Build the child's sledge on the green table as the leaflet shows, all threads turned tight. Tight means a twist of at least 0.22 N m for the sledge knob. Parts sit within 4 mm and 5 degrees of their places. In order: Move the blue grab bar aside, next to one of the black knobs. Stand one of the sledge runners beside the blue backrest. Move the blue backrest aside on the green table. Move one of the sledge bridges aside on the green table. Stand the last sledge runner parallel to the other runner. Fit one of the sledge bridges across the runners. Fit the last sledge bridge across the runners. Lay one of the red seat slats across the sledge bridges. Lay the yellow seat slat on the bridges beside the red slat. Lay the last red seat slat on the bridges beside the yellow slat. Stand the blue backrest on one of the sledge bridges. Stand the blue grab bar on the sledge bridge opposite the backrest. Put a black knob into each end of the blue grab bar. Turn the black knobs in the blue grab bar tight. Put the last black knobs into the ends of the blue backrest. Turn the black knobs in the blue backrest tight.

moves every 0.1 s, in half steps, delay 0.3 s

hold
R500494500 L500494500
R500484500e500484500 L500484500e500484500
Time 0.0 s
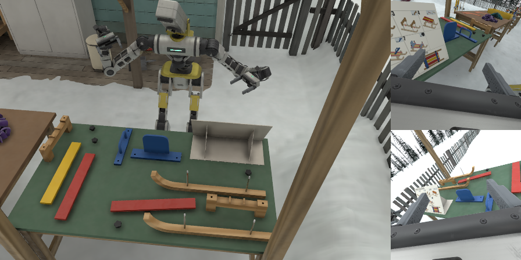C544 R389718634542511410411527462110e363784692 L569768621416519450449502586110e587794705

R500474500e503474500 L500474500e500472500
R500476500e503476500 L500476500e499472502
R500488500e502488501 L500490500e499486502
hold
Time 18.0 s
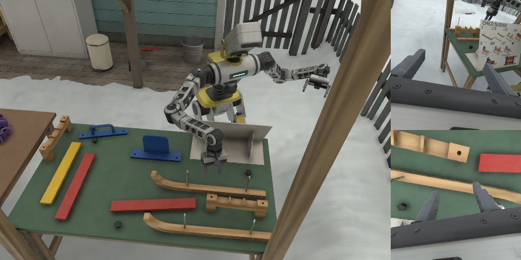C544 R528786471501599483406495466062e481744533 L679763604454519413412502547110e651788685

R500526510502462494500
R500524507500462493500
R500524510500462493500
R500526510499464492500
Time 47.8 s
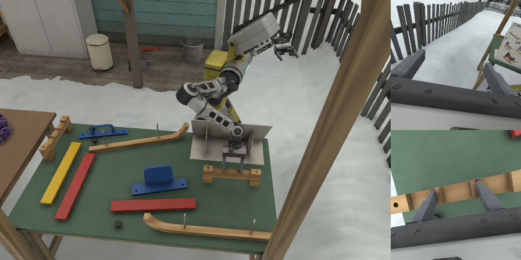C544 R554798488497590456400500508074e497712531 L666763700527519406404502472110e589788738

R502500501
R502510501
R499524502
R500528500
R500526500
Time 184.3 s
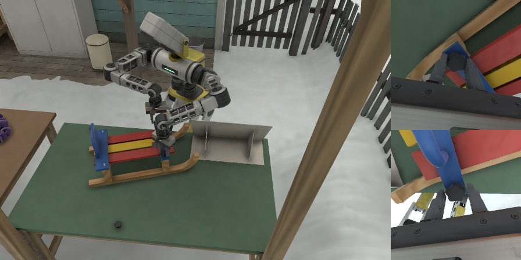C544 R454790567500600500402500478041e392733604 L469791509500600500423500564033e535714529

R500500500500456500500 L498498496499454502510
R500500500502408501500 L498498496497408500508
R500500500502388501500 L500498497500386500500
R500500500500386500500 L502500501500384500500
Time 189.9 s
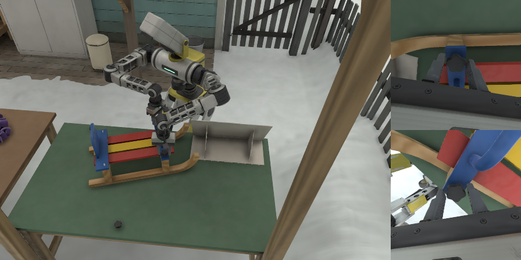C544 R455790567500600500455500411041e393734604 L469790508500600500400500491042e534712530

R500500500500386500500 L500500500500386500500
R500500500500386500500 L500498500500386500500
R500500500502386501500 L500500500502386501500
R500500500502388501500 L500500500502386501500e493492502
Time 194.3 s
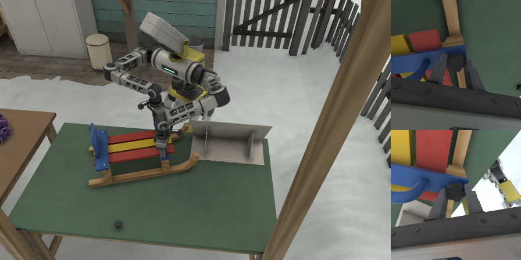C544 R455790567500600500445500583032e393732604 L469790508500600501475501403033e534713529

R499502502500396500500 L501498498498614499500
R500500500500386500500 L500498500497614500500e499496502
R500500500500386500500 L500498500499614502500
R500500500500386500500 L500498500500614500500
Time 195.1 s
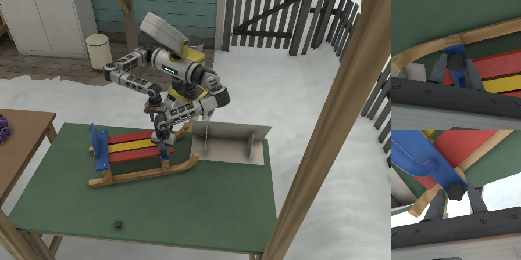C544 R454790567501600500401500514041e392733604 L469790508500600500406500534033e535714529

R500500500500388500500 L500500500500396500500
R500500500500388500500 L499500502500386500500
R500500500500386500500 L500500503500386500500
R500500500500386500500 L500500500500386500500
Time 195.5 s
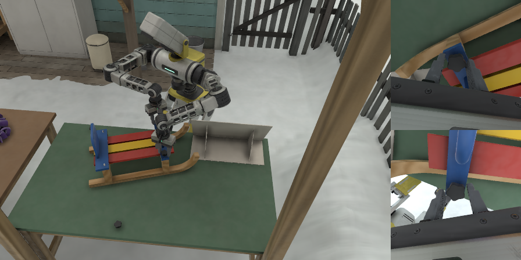C544 R455790567500600500417500445041e392734604 L469790508500600500409500541041e535714529

R500500500502386501500 L500500500500386500500
R500500500502386501500 L500500500500386500500
R500500500500386500500 L500500500500388500500
R500500500500386500500 L500500500500388500500
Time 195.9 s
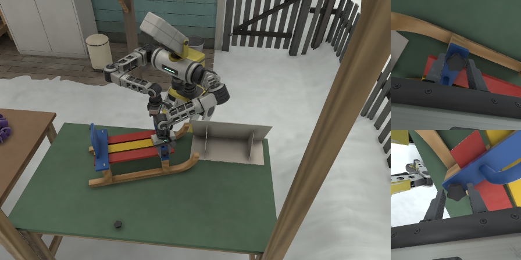C544 R454790567500600500494500400041e392734604 L469790508500600500413500451041e533711530

R500500500500386500500 L500500500500386500500
R500500500500386500500 L500500500502386501500
R500500500500386500500 L500500500502386501500e495492504
R500500500500386500500 L500500500500386500500
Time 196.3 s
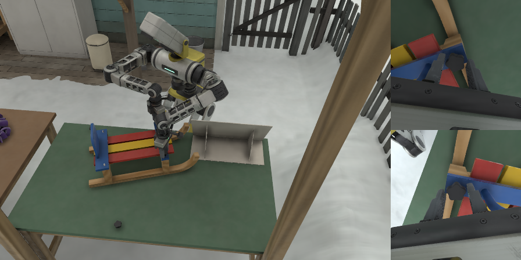C544 R454790567500600500570500429041e392735604 L469790508500600500476500403041e531707531

R500500500502386501500 L500500500500386500500e501502498
R500500500502402501487 L500498500500386500500
R500500500500480500500 L502500501500386500500e504506498
R500500500498562499500 L499500502500388500500
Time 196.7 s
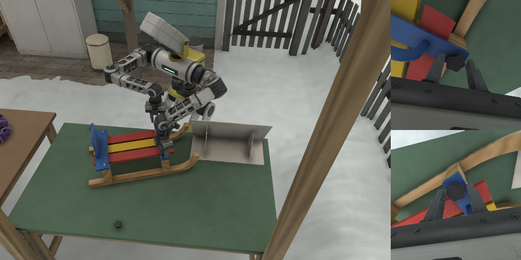C544 R455790567500600500600500504041e392736604 L469790508500600500556500417041e530704533

R500500500500604500500 L500502500502386501500e501504498
R500500500500614500500 L498498499502386501500e500500500
R500500500500614500500 L501500498500386500500e501504498
R498500499500614500500 L500500500500386500500e500500500
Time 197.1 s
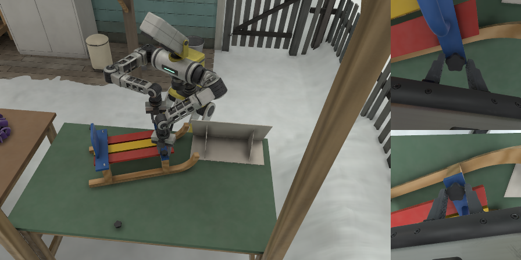C544 R454790567500600500600500502033e392736604 L469790508500600500599500485041e530705532

R498500499500614500500 L500500500500386500500e499496502
R498500499500614500500 L500500500500402500488e501502498
R498500499500614500500 L500500500500478500500
R497500500499614502500 L500500500500562500500
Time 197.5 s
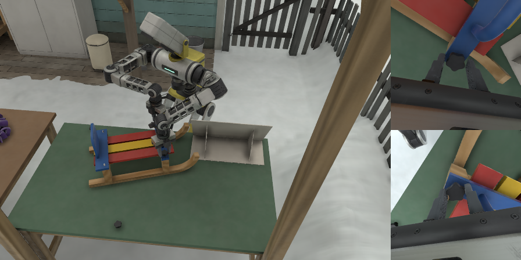C544 R455790567500600500569500428033e393735604 L469790508500600500578500563041e530705532

R497500500499614502500 L500500500500606500500
R497500500499614502500 L500500500500614500500
R497500500499614502500 L500500500500614500500
R499500502499614502500 L500500500500614500500
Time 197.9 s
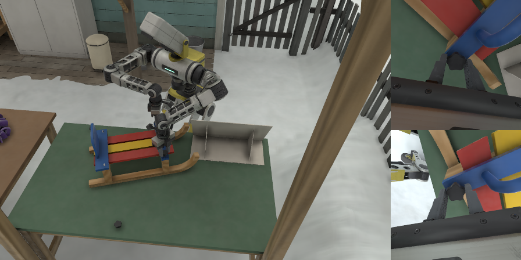C544 R455790567500600501504500400033e393735604 L469790508500600500572500569034e531706532

R499498502499614502500 L500500500500614500500
R499498502499614502500 L502500501500614500500e509518494
R499498502499614502500 L502500501500614500500
R499498502499614502500 L502500501500614500500
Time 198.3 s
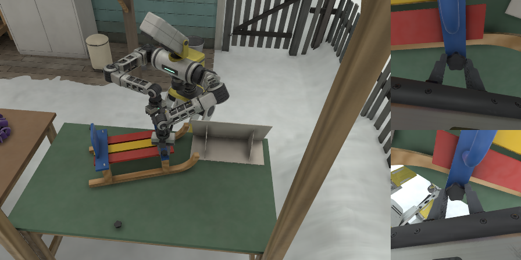C544 R455790567500600500422501438033e393734604 L469790508500600500599500483034e533710530

R499498502500614500500 L502500501500614500500e500500500
R499498502500614500500 L503500500500614500500
R499498502500614500500 L503500500500614500500
R500498500500614500500 L503500500500612500500e502498501
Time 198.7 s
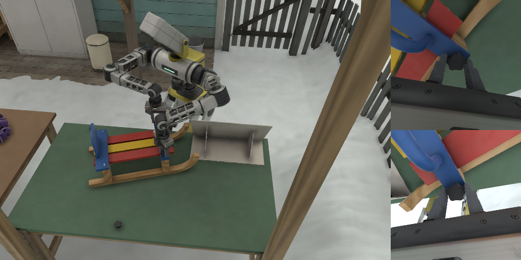C544 R454790567500600500400500505033e392733604 L469790508500600500563500422034e534713529

R502498501500614500500e503486500 L503500500498612499500
R502498501500598500510 L503500500498614499500
R502498501500522500508 L503500500498614499500e500498500
R500498500500438500500 L502500497500614500500e496492502
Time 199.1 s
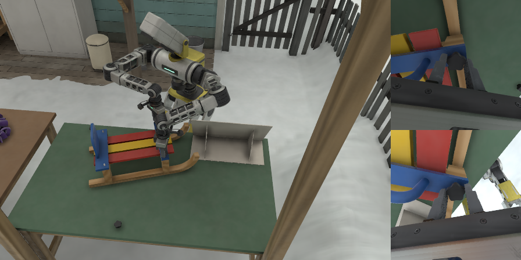C544 R454790567500600500445500584033e392733604 L469790508500600501475500403034e534713529

R500500500500396500500 L502498497500614500500
R500502500499386502500 L501498498499614502500
R500500500499386502500 L501498498497614500500e499494502
R500500500500386500500 L501498498497614500500
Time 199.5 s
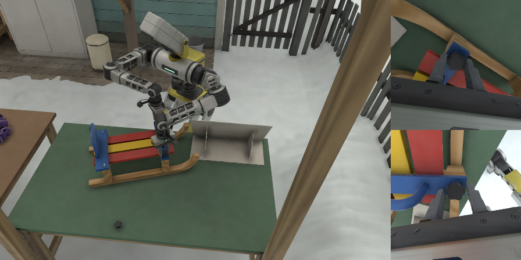C544 R454790567500600500452500588041e393731604 L469790508500600501417500444034e534713529

R500500500502386501500 L500498497499614502500
R500500500502394501500 L500498497500606500500
R500500500500432500500 L500498497500568500500
hold
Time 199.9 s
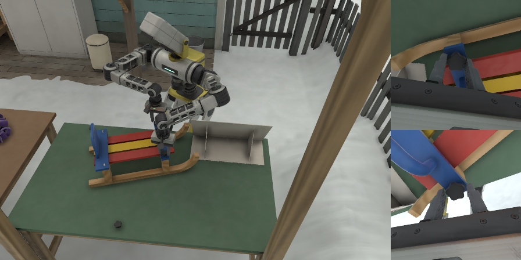C544 R454790567500600500401500514041e392732604 L469790508500600500406500534034e534713529

R500500500500496500500
hold
hold
hold
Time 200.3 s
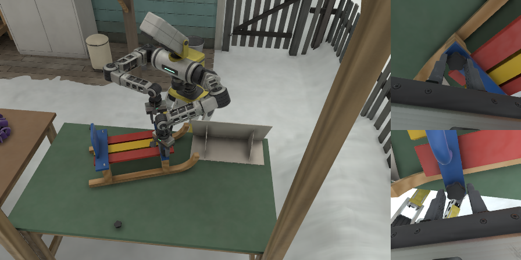C544 R454790567500600500404500474041e392733604 L469790508500600500427500568034e535714529

hold
R501502498
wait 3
R500500500500454500500 L500498497499458502510
R500500500500408500500 L500498497499416502508
R500500500500388500500 L500500500500398500500
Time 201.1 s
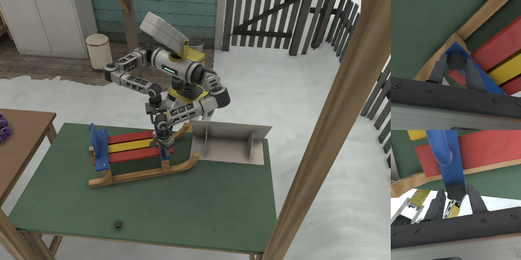C544 R454790567500600500403500474041e393733604 L469790508500600500427500568034e535714529

R500500500500386500500 L499500502500396500500
R500500500500386500500 L499500502500396500500
R500500500502386501500 L500500500500398500500
R499500502502386501500 L500500500500398500500
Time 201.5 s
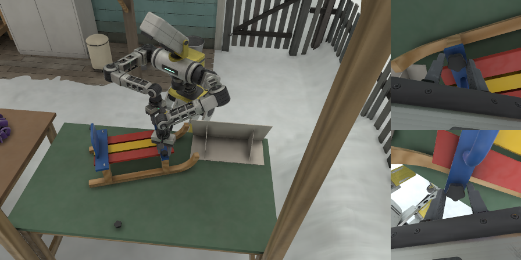C544 R455790567500600500437500422041e393734604 L469790508500600500402500518042e534713529

R500500500500386500500 L500500500500396500500
R500500500500388500500 L500500500502396501500
R500500500500388500500 L500500500502398501500
R500500500502386501500 L500500500500398500500
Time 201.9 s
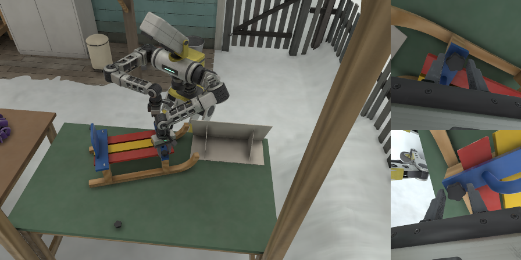C544 R454790567500600500516500401041e393734604 L469790508500600499416500446042e533709530

R500500500502386501500 L500500500500398500500
R500500500500386500500 L500500500500396500500
R500500500500386500500 L500500500500396500500e499498502
R500500500500386500500 L499498502500398500500
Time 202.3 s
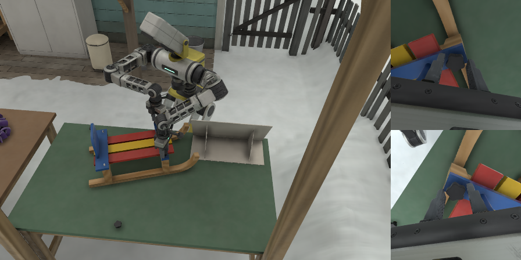C544 R454790567500600500583500444041e393735604 L469790508500600500476500403042e531706532

R500500500500394500487 L502500501502398501500e500500500
R500500500500432500500 L500500500500398500500e502506497
L501502498501396498500e504510495
L500500500500396500500
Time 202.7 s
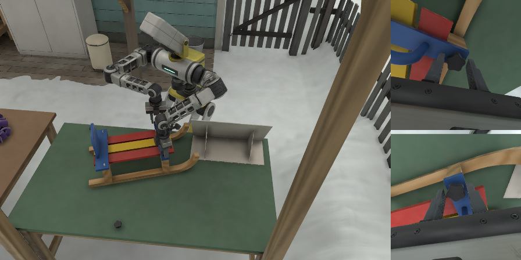C544 R455790567500600500597500523041e392736604 L469790508500600500549500413042e530704532

L500500500500404500500e503502500
L499500502500440500500
L500500500502476501500
L500500500
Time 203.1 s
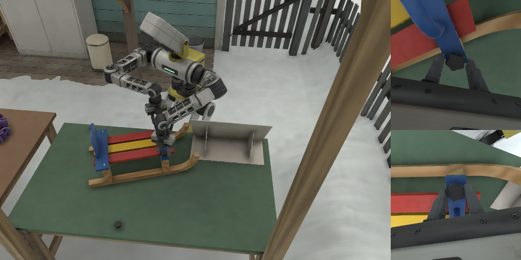C544 R454790567500600500591500542033e392736604 L469790508500600500595500469042e530705532

L501500498500500500487
hold
hold
hold
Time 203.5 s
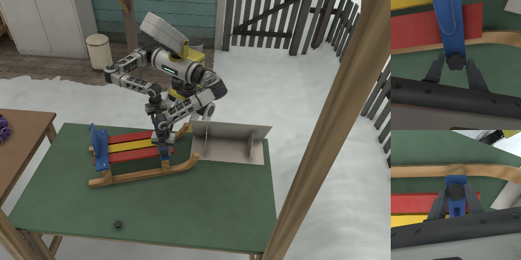C544 R454790567500600500591500542033e392736604 L469790508500600500599500487037e530705532

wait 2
R500500500500546500500 L500500500500542500500
R500500500500592500500 L500500500500584500500
R500500500500612500500 L500500500500602500500
R500500500500612500500 L500500500500602500500
R500500500500614500500 L500500500500602500500
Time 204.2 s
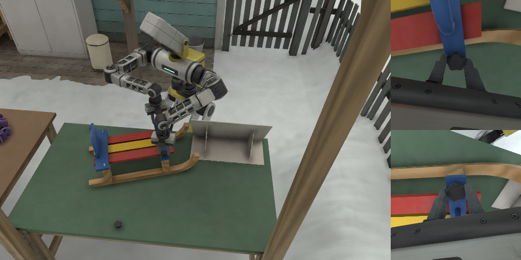C544 R454790567500600500595500531033e392736604 L469790508500600500597500477034e530706532

R500500500500614500500 L501500498500602500500
R498500499500614500500 L501500498499604502500
R498500499500614500500 L501500498499604502500
R498500499498614499500 L501500498500602500500
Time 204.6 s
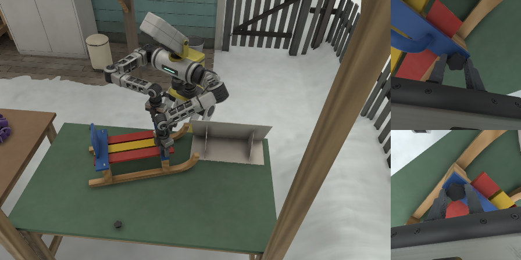C544 R455790567500600500588500452033e393735604 L469790508500600500556500417034e532709530

R498500499498614499500 L501500498498602499500
R498500499500614500500 L501500498498604499500
R499500502499614502500 L501500498498604499500e500498500
R499500502499614502500 L500500500500604500500
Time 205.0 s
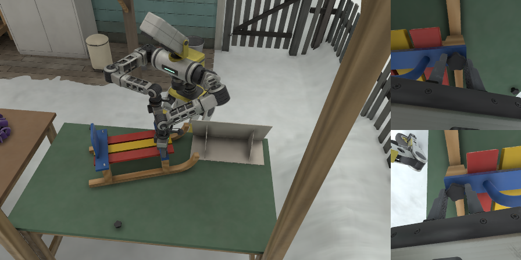C544 R455790567500600500524500403033e393735604 L469790508500600501484500401034e534712530

R499500502500614500500 L499500502500604500500
R500500500500614500500 L499500502500606500500e499498502
R500498500500614500500 L500500500500600500500
R499498502500614500500 L500500500500564500500
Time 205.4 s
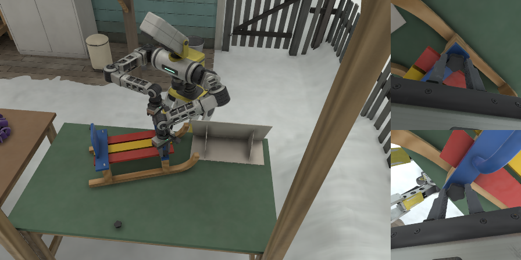C544 R455790567500600500444500417033e393734604 L469790508501600500422500438033e534713529

R499498502500614500500 L500500500500526500500
R499498502500614500500
R500498500500614500500
R500498500500614500500
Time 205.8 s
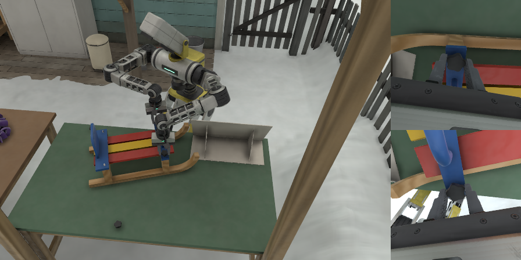C544 R454790567500600500401500485033e392734604 L469790508500600500400500497033e534713529

R500498500500614500500
R500498500500616500500
R500500500500602500510
R500500500500526500508
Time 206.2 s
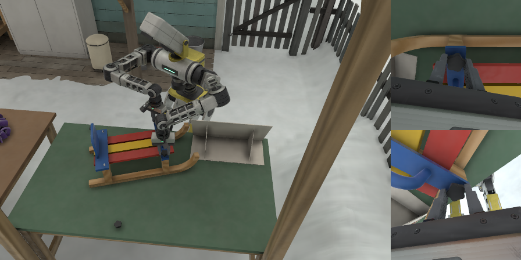C544 R454790567500600500421500562034e392733604 L469790508500600500400500499033e534713529

R500500500500444500500
R502500501500400500500
R502500501500392500500
R500500500500392500500
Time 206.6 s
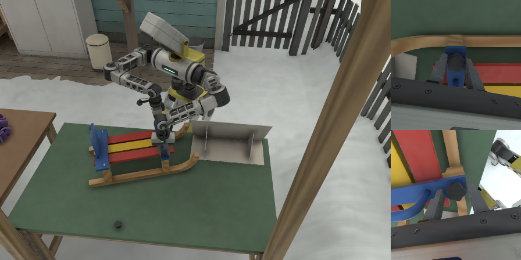C544 R454790567500600500468500595041e393732604 L469790508500600500400500499033e534713529

R500500500500392500500
R500500500500390500500
R500500500500398500500
R500500500500436500500
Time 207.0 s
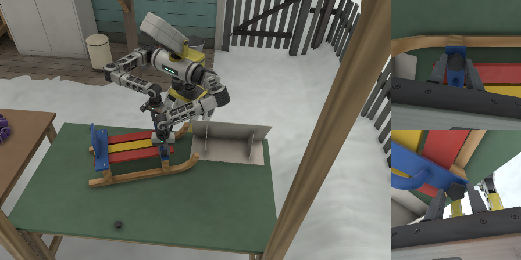C544 R454790567500600500412500547041e393733604 L469790508500600500400500499033e534713529

R500500500500476500500
hold
R500500500500500500487
hold
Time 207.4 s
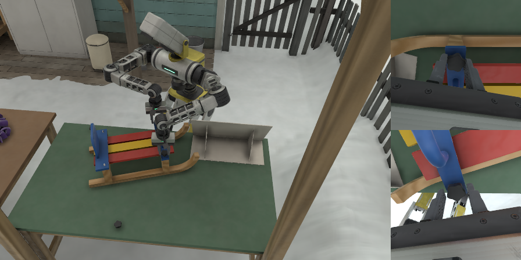C544 R454790567500600500401500485041e393734604 L469790508500600500400500499033e534713529

hold
hold
hold
hold
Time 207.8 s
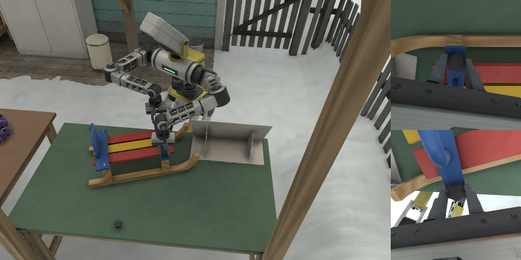C544 R454790567500600500402500481033e393734604 L469790508500600500400500499033e534713529

R499500502499536502500
R499500502499572502500
R500500500500588500500
R500500500498590499500
R500500500498590499500
R500500500500584500500e499488502
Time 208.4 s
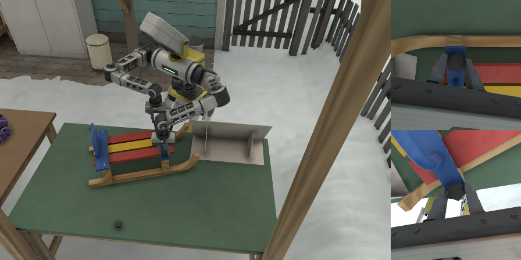C544 R454790567500600500401500512034e393734604 L469790508500600500400500499033e534713529

R498500499500554500500
R500498500500522500500
hold
hold
